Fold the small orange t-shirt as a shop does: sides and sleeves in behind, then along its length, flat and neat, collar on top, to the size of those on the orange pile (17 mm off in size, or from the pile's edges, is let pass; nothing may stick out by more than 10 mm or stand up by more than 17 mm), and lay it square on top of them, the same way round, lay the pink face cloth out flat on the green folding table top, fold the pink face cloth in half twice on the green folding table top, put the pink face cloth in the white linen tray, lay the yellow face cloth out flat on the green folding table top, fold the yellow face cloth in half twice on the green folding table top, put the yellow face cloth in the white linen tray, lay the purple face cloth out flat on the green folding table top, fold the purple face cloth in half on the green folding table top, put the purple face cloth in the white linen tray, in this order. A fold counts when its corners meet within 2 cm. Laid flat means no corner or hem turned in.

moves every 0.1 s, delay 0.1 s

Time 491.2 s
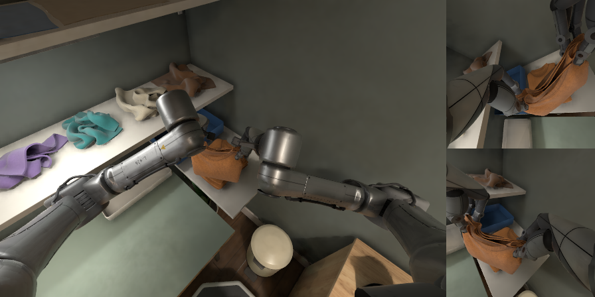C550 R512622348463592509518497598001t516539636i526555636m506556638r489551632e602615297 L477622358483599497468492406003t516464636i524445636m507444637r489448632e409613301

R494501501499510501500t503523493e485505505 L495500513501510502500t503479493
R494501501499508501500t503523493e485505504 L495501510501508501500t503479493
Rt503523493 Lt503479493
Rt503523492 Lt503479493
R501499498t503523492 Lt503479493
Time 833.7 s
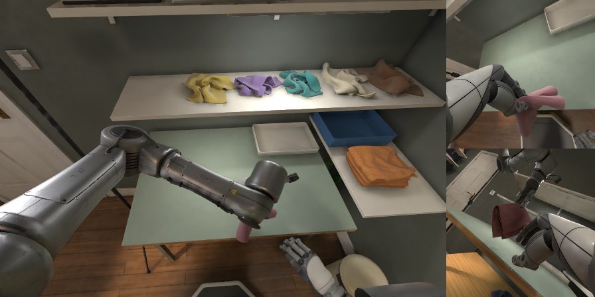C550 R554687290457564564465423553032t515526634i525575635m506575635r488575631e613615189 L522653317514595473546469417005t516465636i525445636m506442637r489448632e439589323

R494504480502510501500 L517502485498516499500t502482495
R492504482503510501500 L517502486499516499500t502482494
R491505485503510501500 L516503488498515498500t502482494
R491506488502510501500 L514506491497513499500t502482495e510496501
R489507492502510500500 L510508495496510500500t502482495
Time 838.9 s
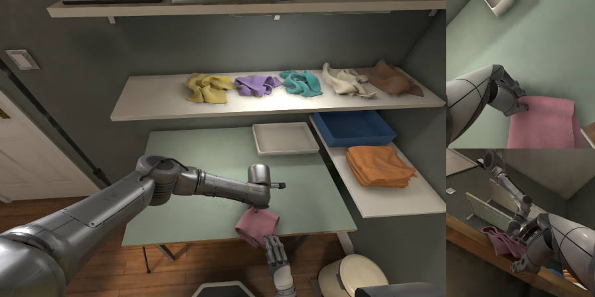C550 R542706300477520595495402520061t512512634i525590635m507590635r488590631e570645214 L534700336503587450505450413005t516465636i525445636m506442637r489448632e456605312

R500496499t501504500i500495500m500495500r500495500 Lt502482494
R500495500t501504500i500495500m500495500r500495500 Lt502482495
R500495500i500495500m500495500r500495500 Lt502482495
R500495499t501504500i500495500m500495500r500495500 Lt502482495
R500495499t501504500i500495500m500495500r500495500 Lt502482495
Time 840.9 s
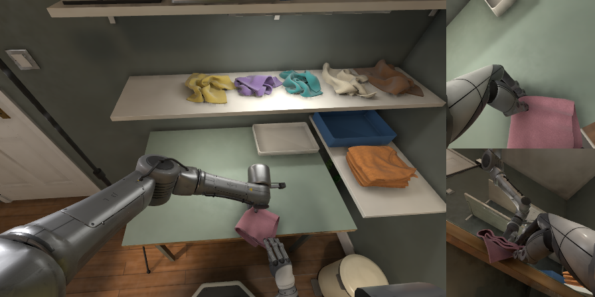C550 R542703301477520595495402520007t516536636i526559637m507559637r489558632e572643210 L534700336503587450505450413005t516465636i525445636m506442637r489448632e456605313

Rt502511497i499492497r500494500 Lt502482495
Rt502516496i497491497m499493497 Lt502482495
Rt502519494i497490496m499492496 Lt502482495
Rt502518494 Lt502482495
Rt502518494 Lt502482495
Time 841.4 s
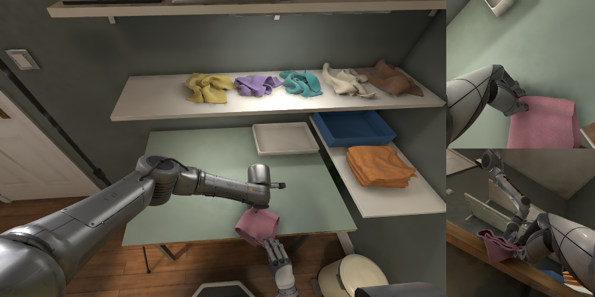C550 R542703301477520595495402520005t516537636i526557636m507558637r488552632e572643210 L534700336503587450505450413005t516465636i525445636m506442637r489448632e456605313

Rt502518494 Lt502482495
Rt502518495 Lt502482494
Rt502518495 Lt502482494
Rt502518495 Lt502482495
R499497499t502518494 Lt502482495
R498495499t502518494 Lt502482495
R498493498500501500500t502517494 Lt502482495
R497492498500502500500t502517495 Lt502482495
R496493498500503500500t502517495 Lt502482495
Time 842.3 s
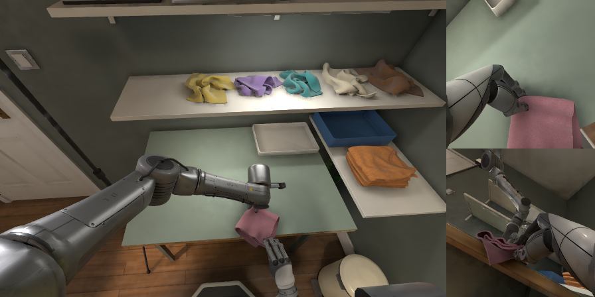C550 R542701300478520595495402520004t516537635i526557636m507558637r488552632e573643208 L534700336503587450505450413005t516465636i525445636m506443637r489448632e456605312

R495495498500503500500t502517495 Lt502482495
R494496498500504500500t502517495 Lt502482495
R493497498500504500500t502517495 Lt502482495
R493497498501504500500t502517495 Lt502482495
R492498497501505500500t502517495 Lt502482495
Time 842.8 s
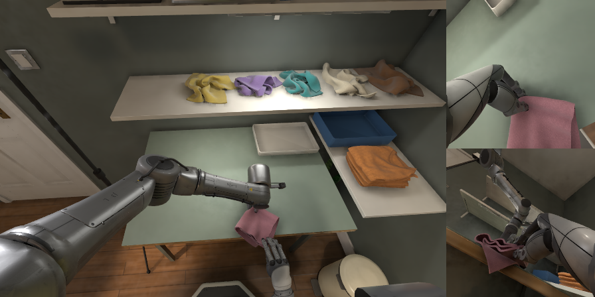C550 R540699300484521596497402521004t516537635i526557636m507558637r488552632e569642204 L534700336503587450505450413005t516465636i525445636m506443637r489448632e456605313

R492498497500505500500t502517495 Lt502482495
R492499498500505500500t502517495 Lt502482495
R491499499500506500500t502517495 Lt502482495
R491500499500506500500t502517495 Lt502482495
R491501498500506500500t502517495 Lt502482495
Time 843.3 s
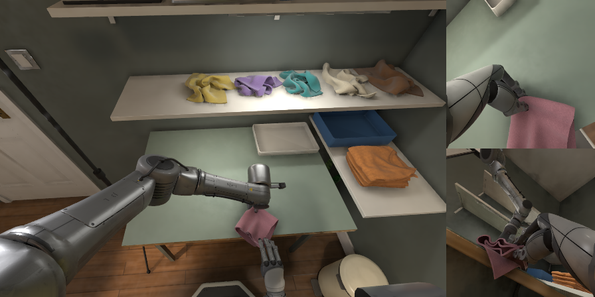C550 R536698299493520598499402520004t516537635i526557636m507558637r488552632e562642203 L534700336503587450505450413005t516465636i525445636m506442637r489448632e456605313

R491501498500505500500t502517495 Lt502482495
R492501498500505500500t502517495 Lt502482495
R493502499500504500500t502517495 Lt502482495
R495503499t502517495 Lt502482495
R498503499500501499500t502517495 Lt502482495
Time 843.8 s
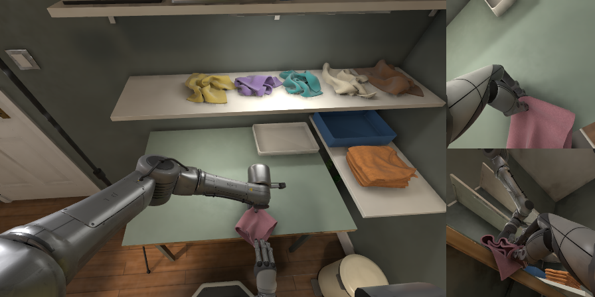C550 R532700299503521598501402520004t516537635i526557636m507558637r488552632e555643204 L534700336503587450505450413005t516465636i525445636m506442637r489448632e456605313

R499503499t502518495 Lt502482495
R500503499t502518495 Lt502482495
Rt502517495 Lt502482495
R499500499t502517495 Lt502482495
R499500499t502517495 Lt502482495
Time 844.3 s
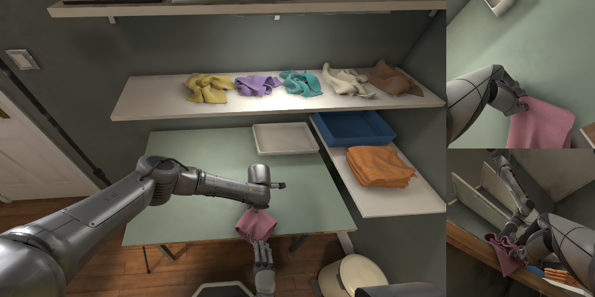C550 R532701299504520598501402520004t516537636i526557636m507558637r488552632e554643206 L534700336503587450505450413005t516465636i525445636m506442637r489448632e456605313

Rt502517495 Lt502482495
Rt502517495 Lt502482495
Rt502517495 L499498501t502486496i499506498m500503498r500497500
Rt502517495 L499496503t500496497i500492501m501494498r500492500
Rt502517495 L499496507t499504498i500486500m500486499r500482500
Rt502517495 L499497511t499506499i500483500m500487499r500486500
Rt502517495 L499496512t499507499i499484498m500491499r500491499
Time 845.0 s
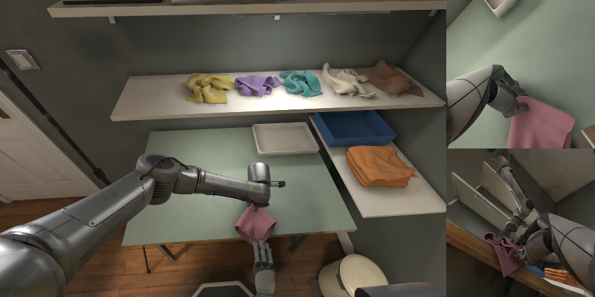C550 R532701299504521598501402520004t516537636i526557636m507558637r488552632e554643206 L534699338503587450505450413009t516465635i525442637m507438636r489443631e456604313

Rt502517495 L499495511t499503500i500493498m500497499r500494500
Rt502517495 L499493508i500499499
Rt502517495 L499490505i500502500m500501500
Rt502517495 L499487503
Rt502517495 L499486501e497490507
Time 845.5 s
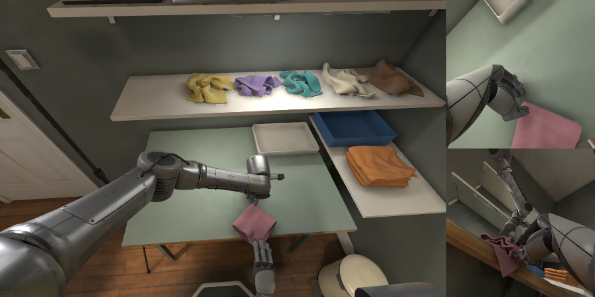C550 R532701299504521598501402521004t516537636i526557636m507558637r488552632e553643206 L533696344503587450505450413028t515471634i525427635m506427635r489427631e457602314

Rt502517495 L499487499
Rt502517495 L499487498
Rt502517495 L500488496
Rt502517495 L500488494
Rt502517495 L499489493
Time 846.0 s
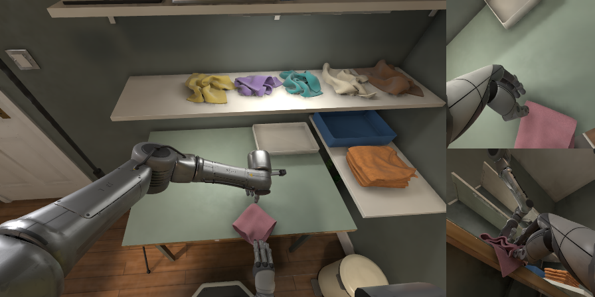C550 R532701299504521598501402521004t516537636i526557636m507558637r488552632e554643206 L533689344503587451505451413027t515471634i525428635m506428635r489427631e455598317

Rt502517495 L499491492
Rt502517495 L500493493
Rt502517495 L500494494
Rt502517495
Rt502517495
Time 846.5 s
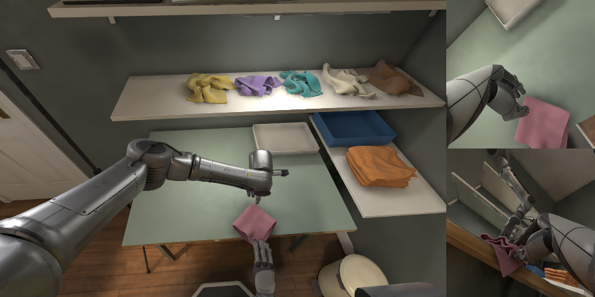C550 R532701299504521598501402521004t516537636i526557636m507558637r488552632e554643206 L533685340503587451505451413027t515471634i525428635m506428635r489427631e452597318

Rt502517495
Rt502517495
Rt502517495 Lt500499500i500501500r500501500
Rt502517495 L500499495t501496500i500504500m500504500r500505500
Rt502517495 L500499490i500505500
Rt502517495 L500500485t501496500i500505500m500504500r500505500
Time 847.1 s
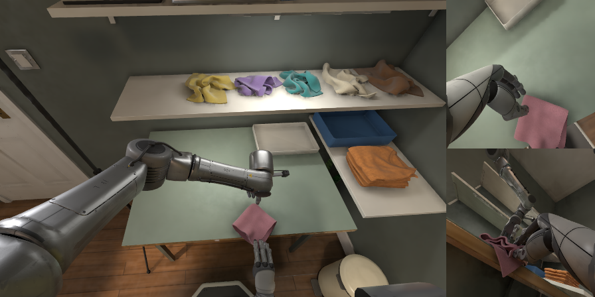C550 R532701299504521598501402521004t516537636i526557636m507558637r488552632e554643206 L534685339503587451505450413023t515469634i525430635m506430635r489430632e452597318

Rt502517495 L500500481t501497500i500505500m500504500r500505500
Rt502517495 L500501480t501497500i500505500m500504500r500505500
Rt502517495 L500502480t501497500i500505500m500504500r500506500e498503499
Rt502517495 L500503480t501497500i500505500m500504500r500506500e499503499
Rt502517495 L501503481t501496500i500505500m500504500r500506500
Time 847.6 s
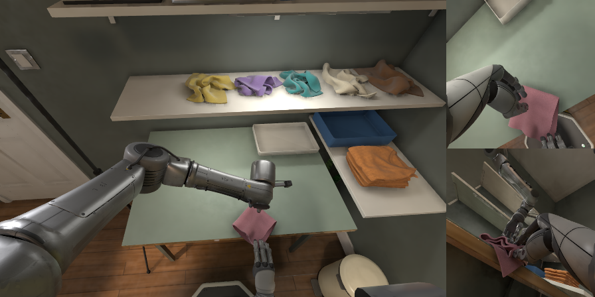C550 R532701299504521598501402521004t516537636i526557636m507558637r488552632e554643206 L534686329503587451505451413011t516464634i525438636m506436635r489438632e450599318

Rt502517495 L500504480i500505500m500504500r500505500
Rt502517495 L500505479t501496501i500505500m500504501
Rt502517495 L500507479t501497500m500504500
Rt502517495 L500509481t501496500m500505500
Rt502517495 L500511486t501496500m500501500
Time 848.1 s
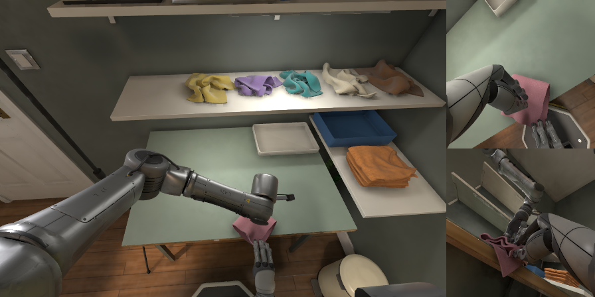C550 R532701299504521598501402521004t516537636i526557636m507558637r488552632e554643206 L534689319503587451505451413000t517459634i525445636m506443635r489444632e449603315

Rt502517495 L500513490t500495499i499503499m500501500
Rt502517495 L500513495t501491497i499505498m500502499e504505496
Rt502517495 L499513497t501489496i498507497m500504498
Rt502517495 L499512498t501490496
Rt502517495 L500509498t501490497i498508498r500504500
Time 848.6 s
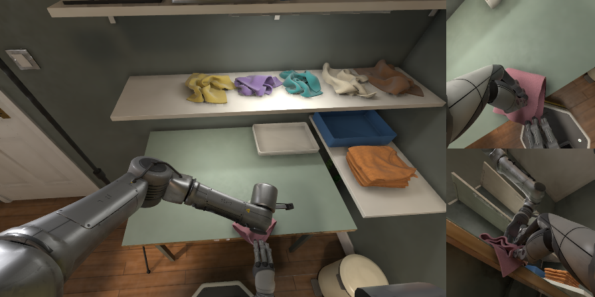C550 R532701299504521598501402521004t516537636i526557636m507558637r488552632e554643206 L534696315503587450505450413000t518455634i525445636m507445635r489444632e451607312

Rt502517495 L499505499t501491497i499509497
Rt502517495 Lt501491497
Rt502517495 Lt501490496i498508497
Rt502517495 Lt501490496
Rt502517495 L500500499t501490496
R499500498t501511496i498496498m500498497r500505501 Lt501490496
R500500495t499496498i499511500m500512499r500519501 Lt501490496
R500500492t497484499i501522500m500519500r500529500 Lt501490496
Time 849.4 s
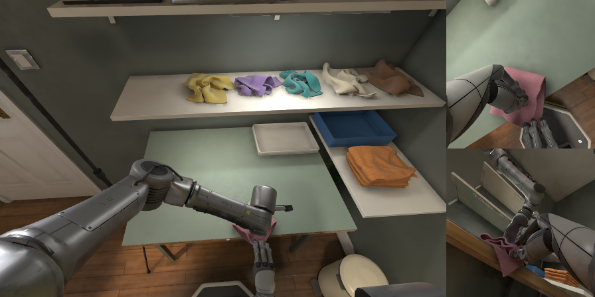C550 R532701299504521598501402521004t516537636i526558636m507558637r488553632e553643206 L534699315503587450505450413000t518455634i525446636m507446634r489448632e451608311

R499501490t497481499i499520499m500522499r500521499 Lt501490497
R499501489i499516499 Lt501490497
R499501489i499507499r500506499 Lt501490497
R500500490 Lt501490496
R500500490 Lt501490496
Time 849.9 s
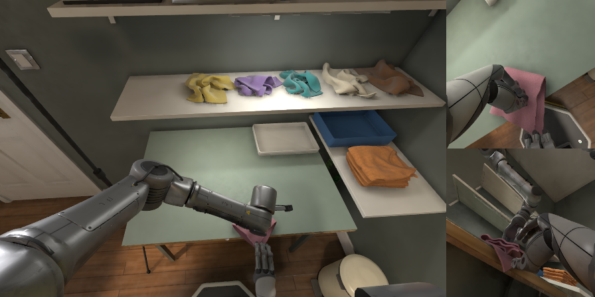C550 R532702294504521598501402521047t513519634i525582636m507582635r488580632e553642204 L535699315503587450505450413000t518455634i525446636m507447634r489448632e451608311

R500501489 Lt501490496
R500501488 Lt501490496
R501501489 Lt501490496
R502501490 Lt501490497
R502502491 Lt501490497
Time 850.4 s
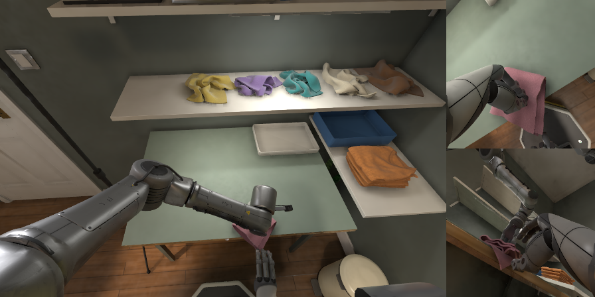C550 R533703288504521598501402521049t513518634i525583635m507583635r488584631e553642202 L535699315503587450505450413000t518455634i525446636m507447634r489448632e451608311

R502503491499499500500 Lt501490497
R502504493498499500500 Lt501490496
R502505494497498500500 Lt501490496
R502505496497498500500 Lt501490496
R502503497498498500500 Lt501490496
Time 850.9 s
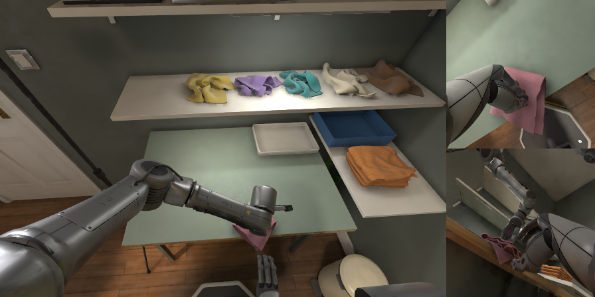C550 R534705285503523597500403523049t513518634i525583635m507583635r488584631e554641200 L534699315503587450505450413000t518455634i525446636m507447634r489448632e451608311

R501502498499499500500 Lt501490497
Lt501490497
Lt501490497
Lt501490496
Rt500499500i500501500m500501500r500501500 Lt501490496
R498500502501500500500t499496500i500505500m500504500r500505500 Lt501490496
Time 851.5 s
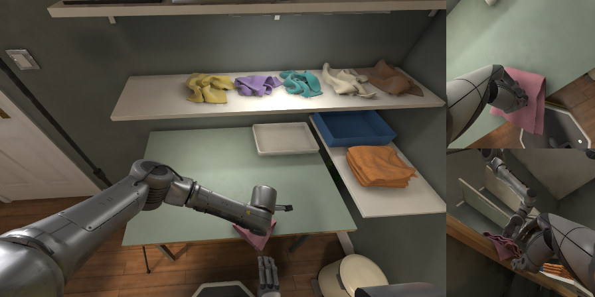C550 R534706284501525597500403525049t513518634i525583635m507583635r488584631e555641200 L535699315503587450505450413000t518455634i525446636m507447634r489448632e451608311

R496500505504499500500t499493500i500508500m500508500r500508500 Lt501490496
R494500510506499500500t498490500i500510500m500510500r500510500 Lt501490497
R493500514507499500500t498489500i500510500m500511500r500510500 Lt501490497
R494501516507499500500i500508500r500508500 Lt501490497
R497503517506500500500 Lt501490496
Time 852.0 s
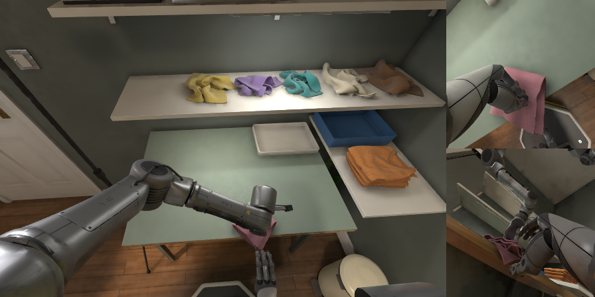C550 R532706289499516599500401516074t511506634i525596635m507596635r488597631e553644209 L534699315503587450505450413000t518455634i525446636m507447634r489448632e451608311

R498503517504500500500t500498500m499502500e496506532 Lt501490496
R498502517502500500500e499505527 Lt501490496
R499501517501500500500e499503520 Lt501490496
R498499516e500502512 Lt501490497
R498498513e502501504 Lt501490497
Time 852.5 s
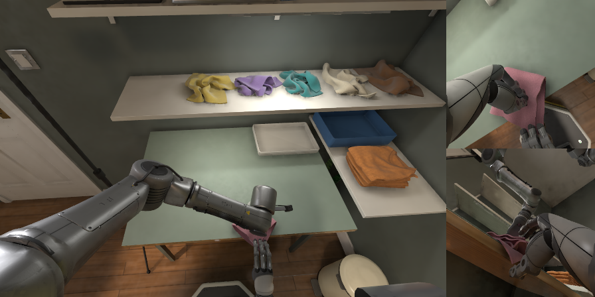C550 R531708298499510599500401510080t511503634i525599635m506599635r488600631e550647224 L534699315503587450505450413000t518455634i525446636m507447634r489448632e451608311

R499497508 Lt501490497
R500498503 Lt501490496
Lt501490496
Lt501490496
R499499499 Lt501490496
Lt501490497
Rt500501500i500499500m500499500r500499500 Lt501490497
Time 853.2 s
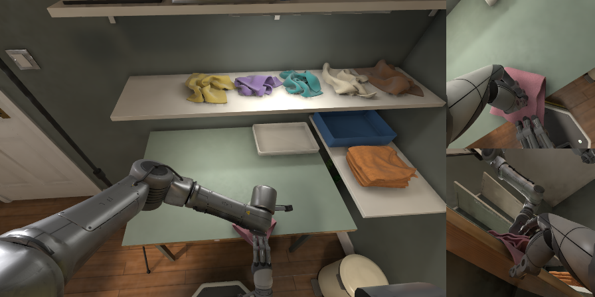C550 R531707302499511599500401511080t511503634i525599635m506599635r488600631e551647225 L535699315503587450505450413000t518455634i525446636m507447634r489448632e451608311

R500499499499500500500t501504500i500495500m500495500r500495500 Lt501490497
R500497499497500500500t501508500i500492500m500492500r500492500 Lt501490496
R500496498495500500500t502510500i500490500m500490500r500490500 Lt501490496
R501495497493500500500t502511500i500489500m500490500r500490500 Lt501490496
R501494498493500500500t502511500i500489500m500489500r500489500 Lt501490496
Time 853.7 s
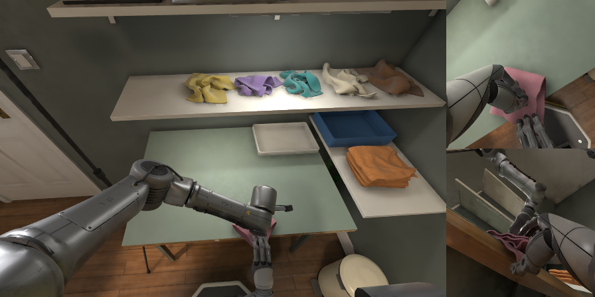C550 R531706302499517599500401517062t512512634i525589635m506590635r488590631e554647219 L535699315503587450505450413000t518455634i525446636m507447634r489448632e451608311

R500494498493500500500t502510500i500494500m500490500r500494500 Lt501490497
R499494499492500500500t500502500i500495500m500495500r500495500 Lt501490497
R500494499492500500500t500502500i500496500m500497500r500496500 Lt501490497
R501494499493500500500t500499500i499500500m501500500 Lt501490496
R500495499493500500500t500504500i500499500m500499500r500494500 Lt501490496
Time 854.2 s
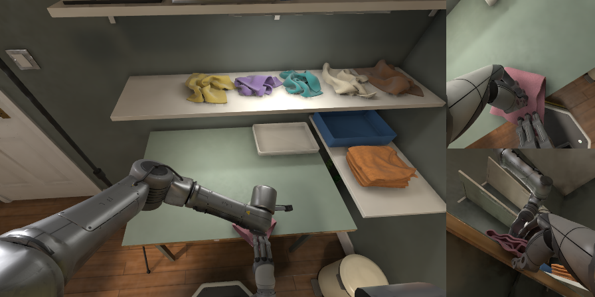C550 R531704302499531595500405531042t514521634i525578635m506579635r488579631e559643205 L535699315503587450505450413000t518455634i525446636m507447634r489448632e451608311

R500495499493500500500t500509499i500496499m500497499r500495500 Lt501490496
R500494500493500499500t501511498i500493499m500496499r500496500 Lt501490496
R499495500494500500500t500499500i500501500m500500501r500503500 Lt501490497
R499497499496500500500t499499501i500501501m500500501r500501500 Lt501490497
R500498499t500502500i500499500m500499500r500497500 Lt501490497
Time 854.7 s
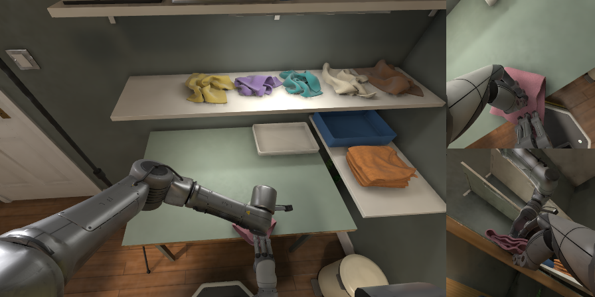C550 R531702302499543590500410543033t515527633i525576635m506577635r488576631e560639195 L534699315503587450505450413000t518455634i525446636m507447634r489448632e451608311

Rt500498501i500501501m500501500r500502500 Lt501490496
Ri500502500 Lt501490496
Lt501490496
Rt500498500 Lt501490496
Lt501490497
Rt501505500i500497500m500497500r500497500 Lt501490497
R500501499t501506500i500495500m500495500r500495500 Lt501490497
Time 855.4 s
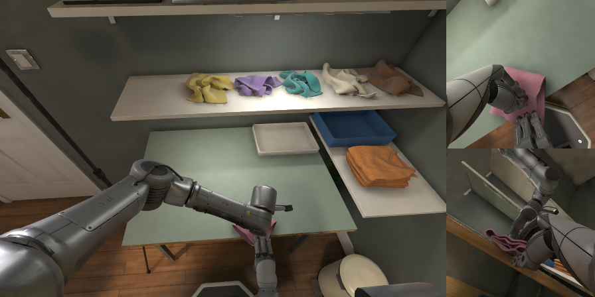C550 R532702302499543590500410543037t514524634i525578635m506578635r488578631e560639194 L534699315503587450505450413000t518455634i525446636m507447634r489448632e451608311

R500501498m500495500r500495500 Lt501490496
R500501498t501505500i500495500m500495500r500495500 Lt501490496
R501502497t501504500i500495500m500495500r500495500 Lt501490496
R501502497t501504500i500495500m500495500r500495500 Lt501490496
Rt501504500i500495500m500494500r500495500 Lt501490497
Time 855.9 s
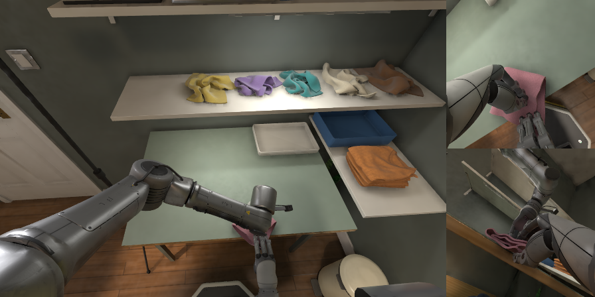C550 R532703301499543590500410543024t515531634i525571635m506571636r488571631e560639195 L534699315503587450505450413000t518455634i525446636m507447634r489448632e451608311

R500500499t501505500i500495500m500494500r500495500 Lt501490497
Rt501505500i500494500m500494500r500495500 Lt501490497
Rt501506500i500493500m500493499r500495500 Lt501490496
Rt501507499i500492499m500492498r500495500 Lt501490496
Rt501503499i500491499m500492498r500494500 Lt501490496
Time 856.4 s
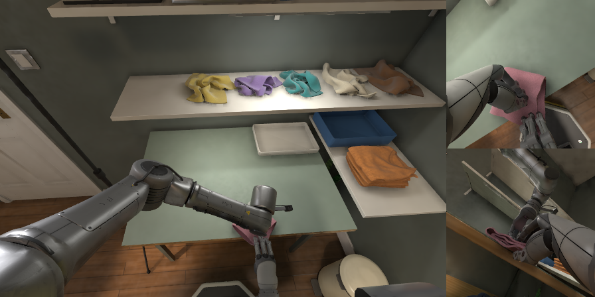C550 R532703301499543590500410543014t516535635i525565637m507565637r488563632e560639195 L535699315503587450505450413000t518455634i525446636m507447634r489448632e451608311

Rt501506498i499494498m500496498r500494500 Lt501490496
Rt502512497i498492497m500495497r500494500 Lt501490497
Rt502519495i498490496m499493497 Lt501490497
Rt502520494i498488496m499492497 Lt501490497
Rt502519494 Lt501490496
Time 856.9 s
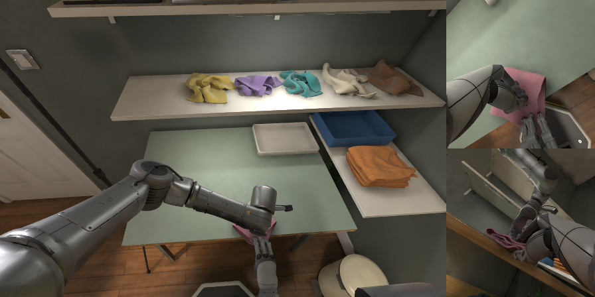C550 R532703301499543590500410543011t516536635i526563637m507564637r488556632e560639195 L535699315503587450505450413000t518455634i525446636m507447634r489448632e451608311

Rt502518494 L499497500t501491497i498507498m499500500
Rt502518494 L499490502t499499499i500499500m500494501r500492501
Rt502518494 L499483504t498511500i502487500m500483502r500481502
Rt502517494 L498476506t497517500i500481500m501481501r500480500
Rt502517494e506500502 L496476506t497516500i500482500m500486500r500488499e494485511
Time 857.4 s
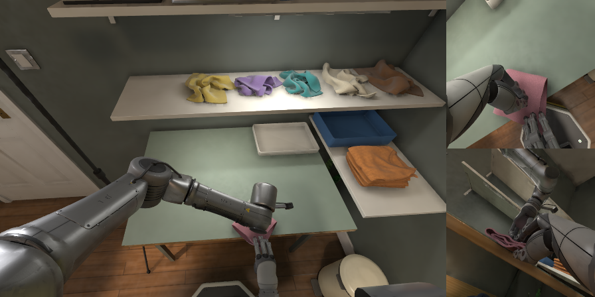C550 R532703301499543590500410543010t516538635i526563637m506564637r488556633e560639195 L534695316503587451505451413000t517458634i525444636m506439635r489440633e450606313

Rt502517494e516501505 L497486503i499489499r500493498
Rt502517494e523502509 L500495500i500496500
Rt502517494e526503511 Lt500501500m500499500
Rt502517495e521502510 L498495502
Rt502518495 L493487507501500500500
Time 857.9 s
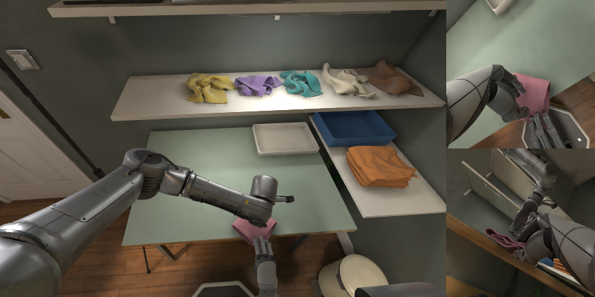C550 R532703301499543590500410543010t516538635i526563637m506564637r488556633e569640198 L534688318503587451505450413032t515474634i525425636m506425635r489425631e448602316

R499499499t502518495 L487481512502500500500
R499498499t502518494 L482481514503500500500
R499498499t502518494m500491496 L479482514504500501500
R499498500t502517494 L477482515505500501500
R500497500t502517494 L475483515506500500500
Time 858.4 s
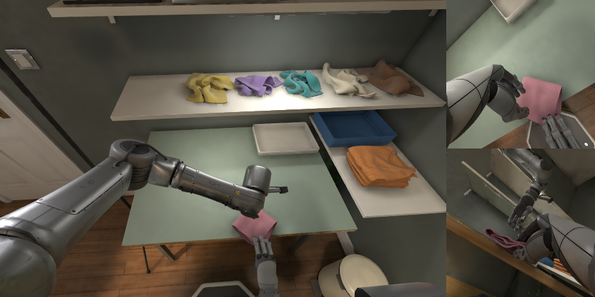C550 R532702301499543590500410543009t517539635i526563637m507564637r488556633e572640199 L527680325503589455505455411032t515474634i525425636m506425635r489425631e441597319

R500496500t502517494 L473484515506500500500e475485506
R499495500t502517494 L473484514506500501500e476484506
R499495500t502516495 L474484512506500501500e477486504
R500493501t502516495 L475485510506500501500e477488502
R500490502499500500500t502516495 L475484510506500501500e477488501
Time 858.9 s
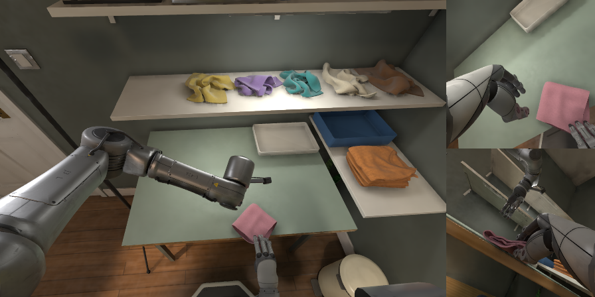C550 R532700302499544590500410544008t517539634i526563637m507564637r488555632e572639198 L512671334502594466506466406032t515474634i525425636m506425635r489425631e427589322

R500488504t502516495 L475484510506500500500e476488500
R499484506499499500500t502516495 L474485509506500500500e476488499
R499482507t502516495 L473486508506500501500e476489498
R499481508499500500500t502516495 L473486506507500501500e476489497
R499479510t502516495 L473486505507500501500
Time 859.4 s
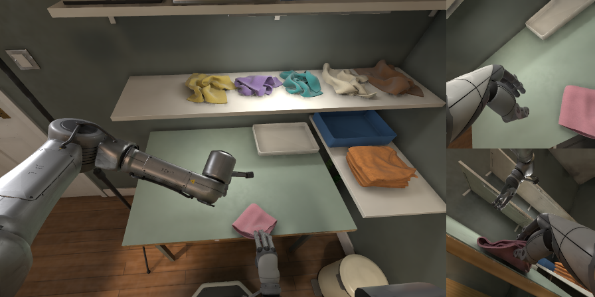C550 R532694305499546589499411546008t517539635i526563637m507564637r488555632e573637194 L498663340502597477506477403032t515474634i525425636m506425635r489425631e413583322

R499479510t502516495 L473486505507500501500
R499479511500500500500t502516494 L473486504508501500500
R500477513500501500500t502516494 L473486503508501500500
R500475514t502516495e498500498 L472487502509501501500e475490491
R500474516500501500500t502516495e506502504 L472488502510502501500e475490490
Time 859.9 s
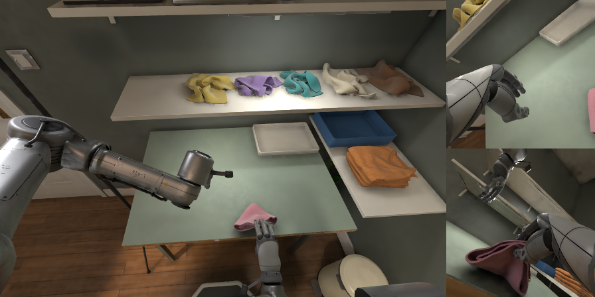C550 R532682311499547588499412547008t517539634i526563637m507563637r488555632e571635190 L483656344501600492505492400032t515474634i525425636m506425635r489425631e399578318

R500472519500501500500t502516495e510503509 L473487502510502501500e474492487
R501472519501501500500t502516495e505503508 L473488501510502501500e474493486
R501472518501502500500t502516495e502504508 L474489500510502500500e475494485
R501472517501502501500t502516495e499504508 L475491500509502500500
R501472516501502501500t502516495e500504509 L475492500509502500500
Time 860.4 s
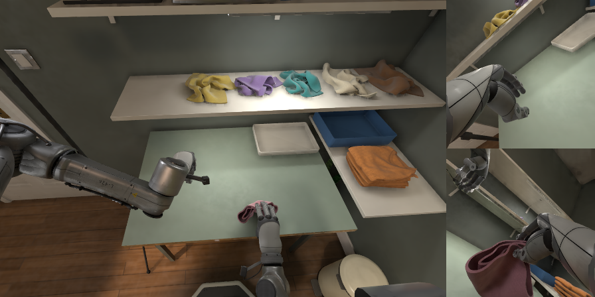C550 R532668322502547588501412547008t517539634i526563637m507563637r488555632e574637193 L468649346500599511502511401032t515474634i525425636m506425635r489425631e385573311

R504472516502504500500t502516495e506505513 L476493500509502500500
R506472516502505500500t502516495e505506514 L477494500509502500500
R507472516503506500500t502516495e504506515 L478495500508502500500
R508473515503507500500t502516495e503506517 L479495499508501500500
R509476515503507499500t502516495e499507516 L481494499508501500500
